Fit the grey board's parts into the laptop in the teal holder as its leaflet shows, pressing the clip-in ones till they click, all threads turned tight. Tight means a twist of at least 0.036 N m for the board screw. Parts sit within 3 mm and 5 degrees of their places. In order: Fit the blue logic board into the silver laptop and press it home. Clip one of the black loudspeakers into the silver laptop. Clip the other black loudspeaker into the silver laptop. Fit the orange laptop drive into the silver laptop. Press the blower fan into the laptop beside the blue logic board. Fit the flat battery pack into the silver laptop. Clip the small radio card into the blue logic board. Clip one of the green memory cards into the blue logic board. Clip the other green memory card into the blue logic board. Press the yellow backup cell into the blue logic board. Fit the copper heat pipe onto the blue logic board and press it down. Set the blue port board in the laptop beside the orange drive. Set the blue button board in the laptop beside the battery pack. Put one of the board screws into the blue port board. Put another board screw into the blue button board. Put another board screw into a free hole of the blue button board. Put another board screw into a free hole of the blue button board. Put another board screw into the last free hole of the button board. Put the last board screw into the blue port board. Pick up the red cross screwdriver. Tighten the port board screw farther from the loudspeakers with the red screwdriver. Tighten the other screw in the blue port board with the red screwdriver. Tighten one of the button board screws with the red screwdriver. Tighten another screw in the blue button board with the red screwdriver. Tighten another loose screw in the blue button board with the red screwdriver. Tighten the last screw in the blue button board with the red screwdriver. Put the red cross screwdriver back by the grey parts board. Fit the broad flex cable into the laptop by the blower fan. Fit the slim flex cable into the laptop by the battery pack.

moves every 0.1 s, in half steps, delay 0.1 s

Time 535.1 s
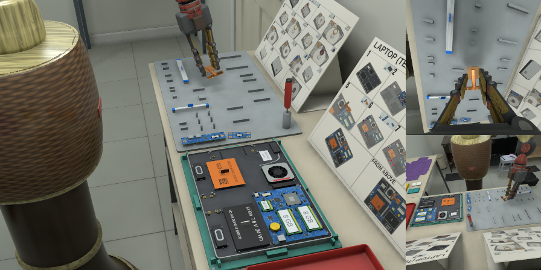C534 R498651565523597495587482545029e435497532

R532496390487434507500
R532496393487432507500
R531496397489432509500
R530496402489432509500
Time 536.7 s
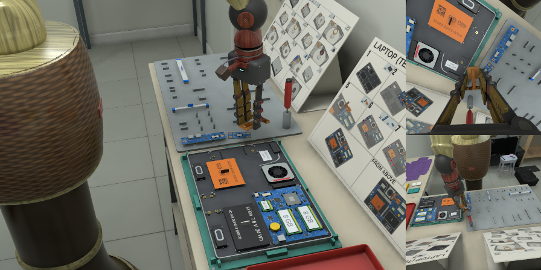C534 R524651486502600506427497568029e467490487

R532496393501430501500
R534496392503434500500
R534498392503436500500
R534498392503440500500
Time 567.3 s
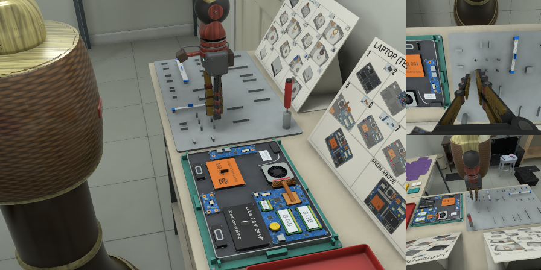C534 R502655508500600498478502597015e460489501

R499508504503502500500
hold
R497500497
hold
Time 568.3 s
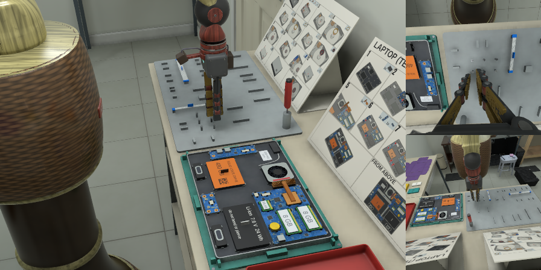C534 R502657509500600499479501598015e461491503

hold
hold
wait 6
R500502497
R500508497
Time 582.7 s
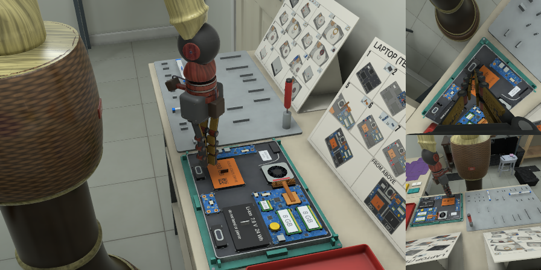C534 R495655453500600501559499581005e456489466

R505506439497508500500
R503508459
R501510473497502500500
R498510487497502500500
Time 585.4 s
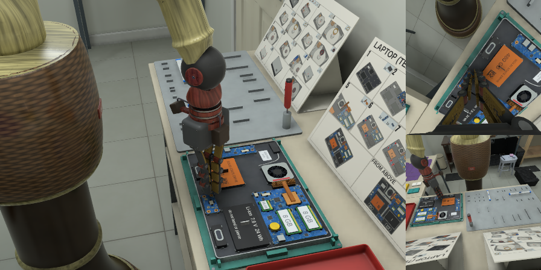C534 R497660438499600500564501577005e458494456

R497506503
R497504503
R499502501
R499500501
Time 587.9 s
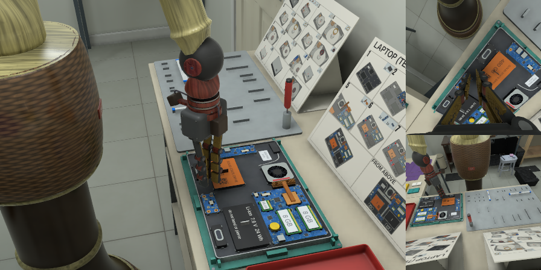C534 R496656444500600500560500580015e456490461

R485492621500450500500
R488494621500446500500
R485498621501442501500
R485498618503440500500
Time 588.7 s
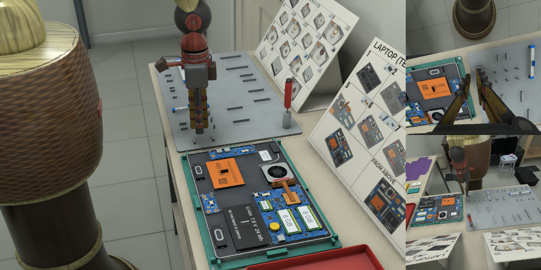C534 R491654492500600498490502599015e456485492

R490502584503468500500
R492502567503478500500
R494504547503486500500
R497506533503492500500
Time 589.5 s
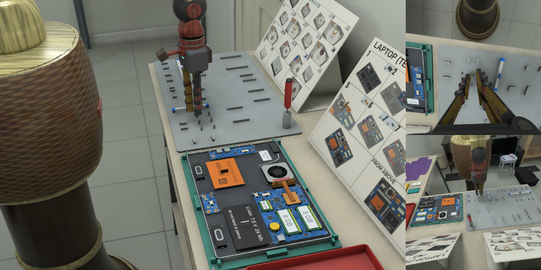C534 R488657515499600499462501593015e456488507

hold
hold
hold
R497498497
R497498494
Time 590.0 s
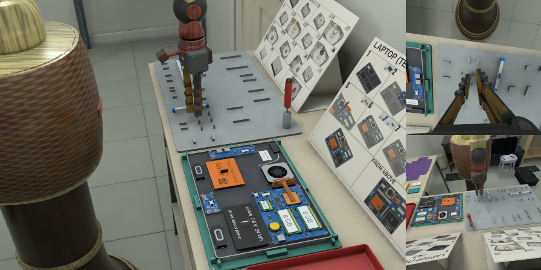C534 R488657515499600499462501593015e456488507

R498498493
hold
hold
hold
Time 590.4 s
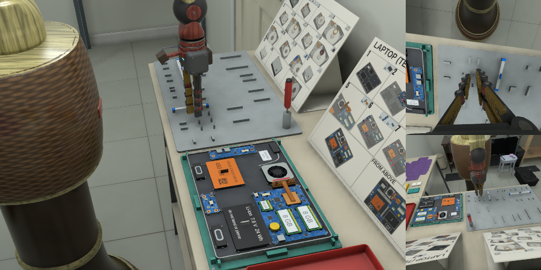C534 R488657515499600499463501593015e456488507

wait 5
R499504499
R499510499
R497516500501498499500
R499520499
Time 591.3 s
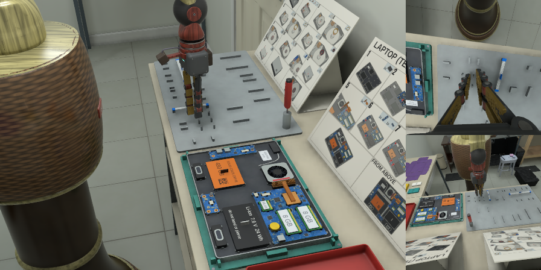C534 R488659515499600499463501593015e457489507

R499518499
R499512499
R499504499
R497502497
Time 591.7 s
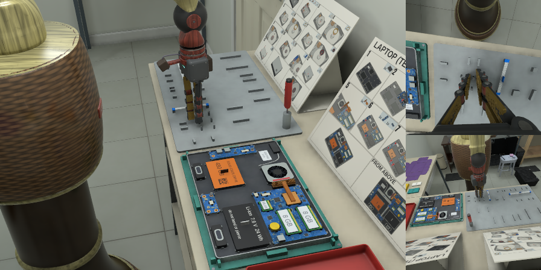C534 R489663515500600500462500592015e459492508

hold
hold
R499496499500500500485
hold
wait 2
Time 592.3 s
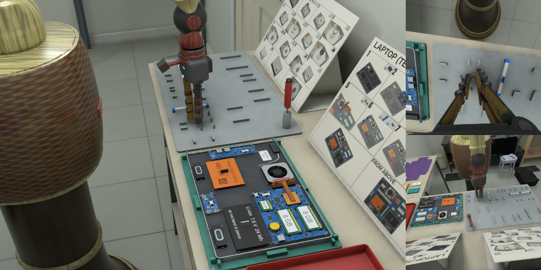C534 R488663515500600500462500592015e459493508

hold
hold
hold
hold
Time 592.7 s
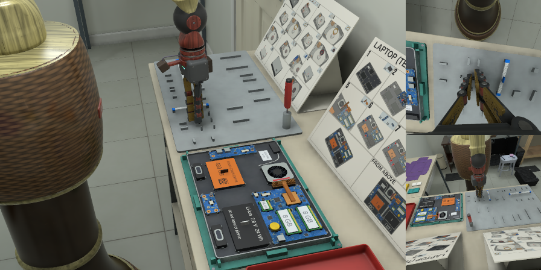C534 R488663515500600500462500592006e459493508

hold
hold
R498482496
R498468490
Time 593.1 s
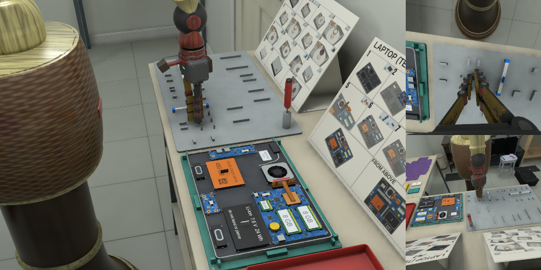C534 R488663515500600499462500592006e459493508

R500460465
R501466432
R504474397
R505484375
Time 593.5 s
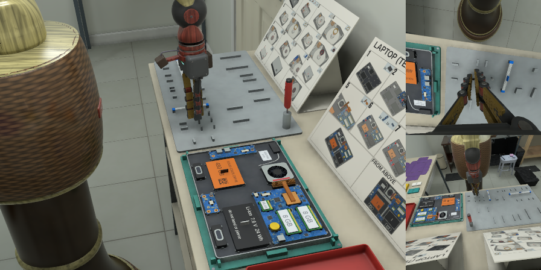C534 R489656506500600500462500592006e456487502

R506490365
R506494363
R506496363
R505498364
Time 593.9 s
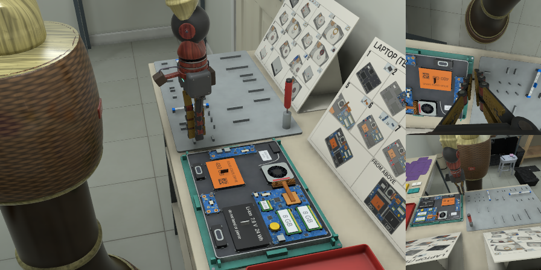C534 R490655478500600501462499592006e456486484

R505500367
R505500373
R504502388
R504502405
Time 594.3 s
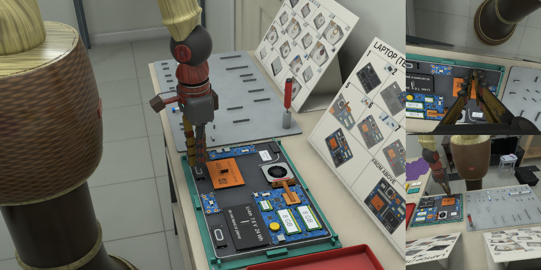C534 R492655452500600501462499592006e455487466

R501506429
R501508446
R500512465
R501512479
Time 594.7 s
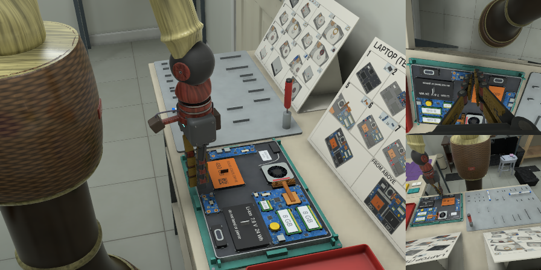C534 R492657437500600501462499592006e455490456

R498510490
R500506497
R499504501
hold
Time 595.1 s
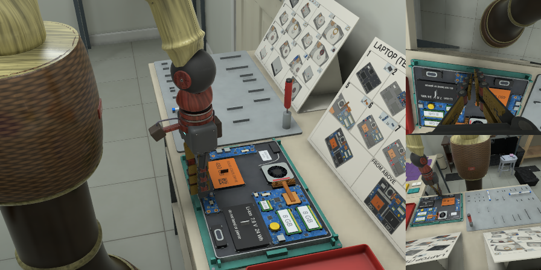C534 R493660435500600500462500592006e456493454

hold
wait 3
R497496506
hold
hold
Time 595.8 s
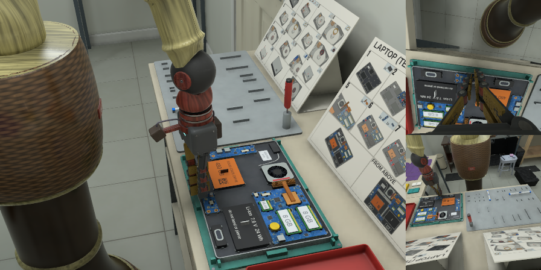C534 R492660436500600500462500592006e456493454

hold
hold
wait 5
R497500500
R497504500
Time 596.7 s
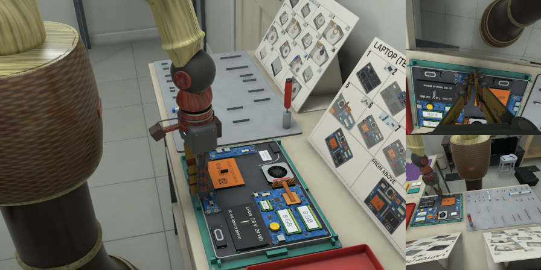C534 R492660436500600500462500592006e456493454

R497504503
R497504503
R499502501
R497502500
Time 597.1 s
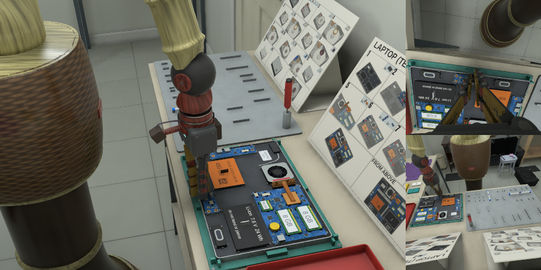C534 R492661436500600500462500592006e457494454

R499500501
R497500503
R497500503
hold
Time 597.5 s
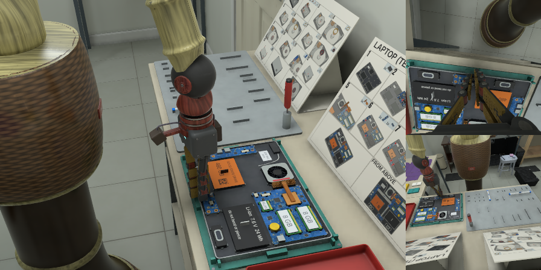C534 R492662436500600500462500592006e457495454

hold
R499496501
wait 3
R499496501500500500510
R497498503500500500506
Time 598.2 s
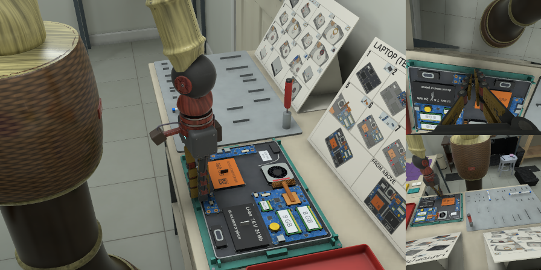C534 R492662436500600500462500592006e457495454

hold
hold
hold
hold
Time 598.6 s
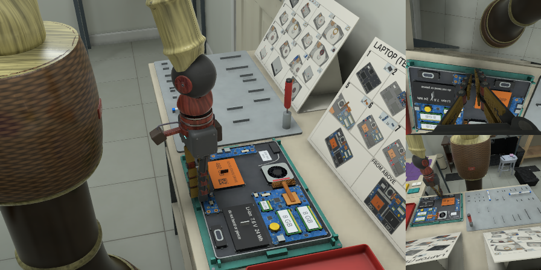C534 R492662436500600500462500592011e457495454

hold
hold
hold
R497500500
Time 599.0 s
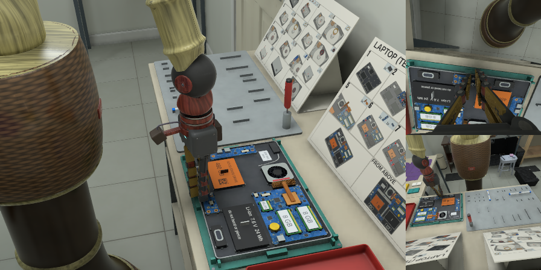C534 R492662436499600500462500592011e457495454

hold
hold
R496486502500500500503
R496472507
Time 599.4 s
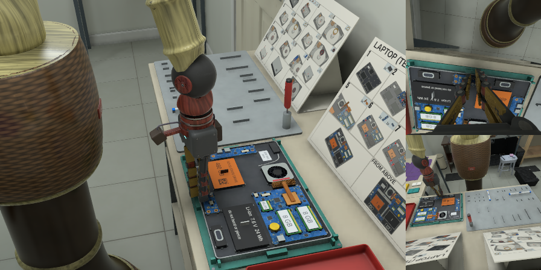C534 R492662436499600500462500592012e457495454

R499460530
R500462561500504500500
R504470595500506500500
R505482620500510500500
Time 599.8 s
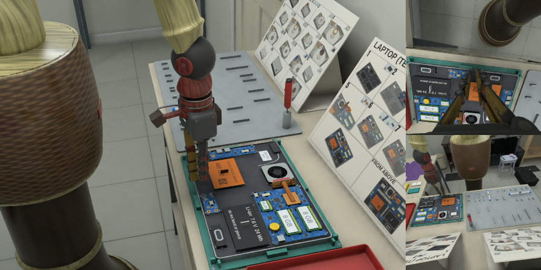C534 R493655444500600500463500593015e455489459

R505490631501512499500
R505494634501514499500
R504498633503514500500
R504498633503514500500
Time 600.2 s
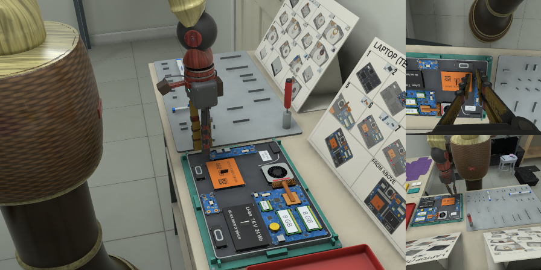C534 R494654470500600499472501596015e457486475

R504498633503514500500
R505498631503514500500
R505500620503512500500
R503500605503510500500
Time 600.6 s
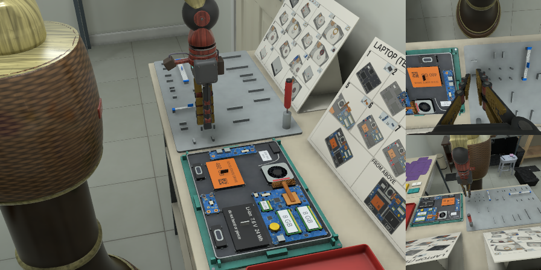C534 R496654497500600499481501598015e458486493

R502502585503508500500
R500504566
R500506547503504500500
R501506531
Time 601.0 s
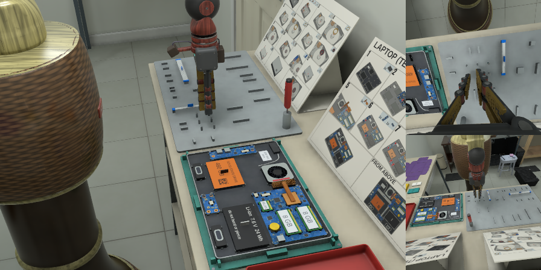C534 R496655514500600498486502599015e458487505

R500506517
R500506506503500500500
R499504499
hold
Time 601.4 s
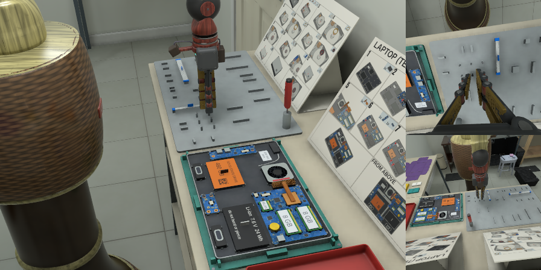C534 R497657518500600499487501599015e459489508

R499498499
R499498499
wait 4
R498496496
hold
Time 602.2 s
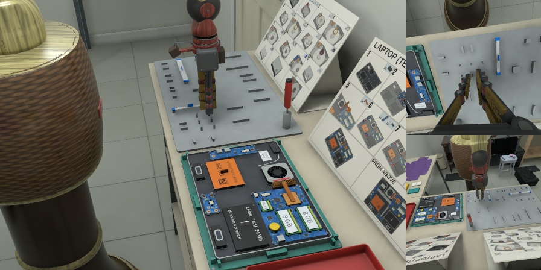C534 R497657518500600500487500599015e460489508

R498498496
hold
hold
hold
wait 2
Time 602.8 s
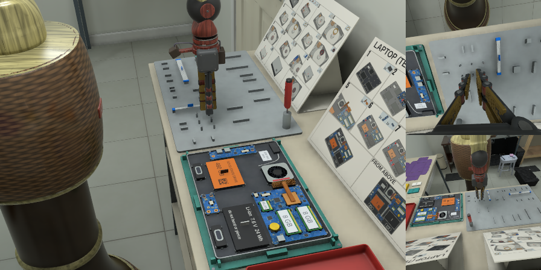C534 R497657517500600500487500599015e460490508

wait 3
R498502496
R498510496
R498518496
R500520497
R497518497
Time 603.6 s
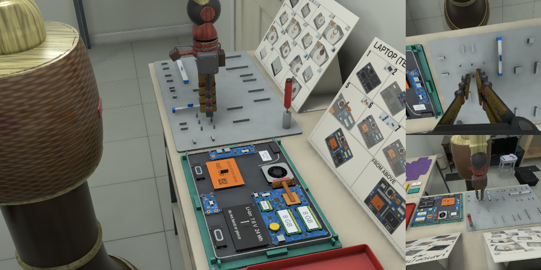C534 R497660517500600500487500599015e461491508

R497512497
R499504499500500500500
R499500499
hold
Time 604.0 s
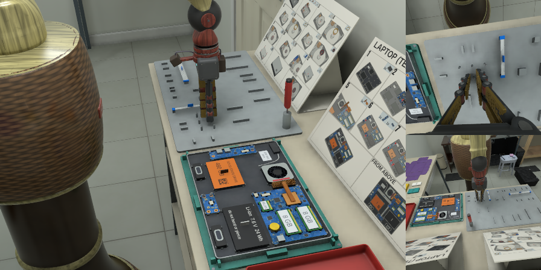C534 R497663517500600500487500599015e463494508

hold
R499498499500500500485
hold
hold
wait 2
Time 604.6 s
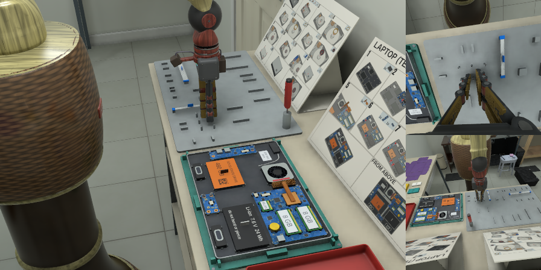C534 R497663517500600499487500599010e463494509

hold
hold
hold
hold
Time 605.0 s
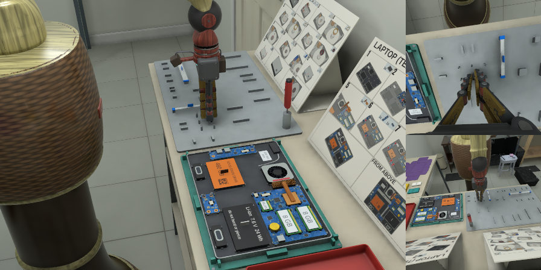C534 R497663517500600499487500599006e463494509

hold
R497482497
R498468490
R499460463
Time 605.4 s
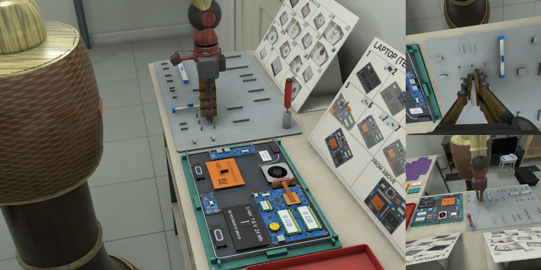C534 R497661517500600500487500599006e462494508

R498466432
R500476398
R502484378
R502490367
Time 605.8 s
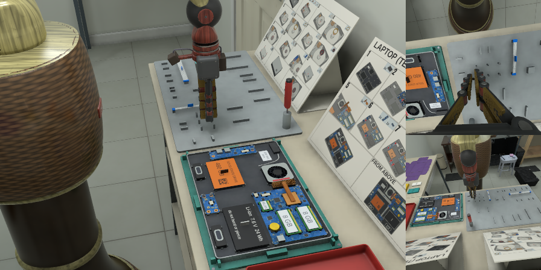C534 R497656501500600500487500599006e460488499

R502494364497498500500
R502498364
R502498364
R503496366
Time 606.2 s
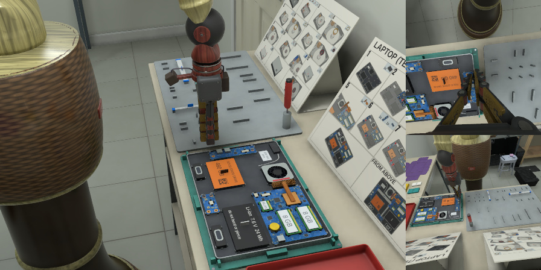C534 R498655474499600501486499599006e460488481

R503496366
R501498368497498500500
R502500375
R500502392
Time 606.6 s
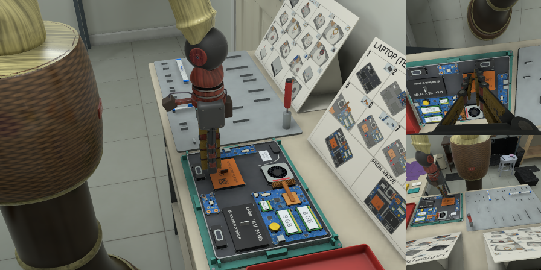C534 R498655447499600501485499599006e459489464

R502502411
R501504432
R503506448
R499510466
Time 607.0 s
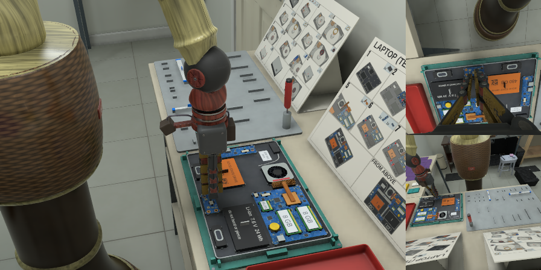C534 R499657429499600501485499599006e457492452

R498512479
R497510492
R499506499
R499502501
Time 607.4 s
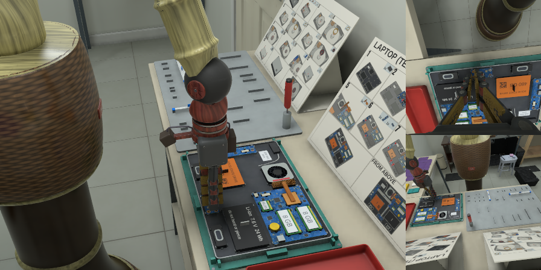C534 R499659425499600500485500599006e458496449

R499500501
hold
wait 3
R497498503
R497498506
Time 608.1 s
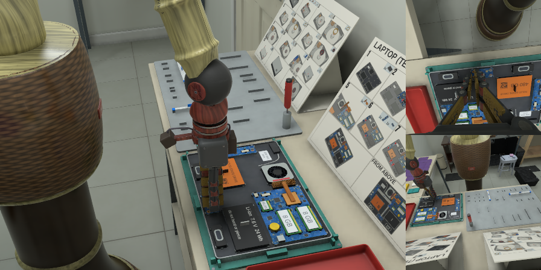C534 R499660425499600500485500599006e458496448

R497496506
hold
hold
hold
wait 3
